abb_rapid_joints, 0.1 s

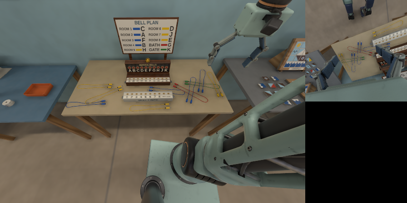R joints 7 -3 -11 99 0 83 -21, 385 -116 418, 2 0 -100, -5 100 0, 132. Torso joints 404. Base. Camera -10 144 687, 54 7 -84, 13 -99 0
MoveAbsJ [7.3,-3.0,-10.8,98.9,0.0,82.9,-21.0], vmax, fine, tool0;
g_MoveTo 132.0;
Set_torso [404.3];
Set_base [0.0,0.0,0.0];

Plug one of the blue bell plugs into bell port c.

MoveAbsJ [5.3,-3.3,-9.2,102.4,2.0,76.1,-26.4], vmax, fine, tool0;
g_MoveTo 96.7;
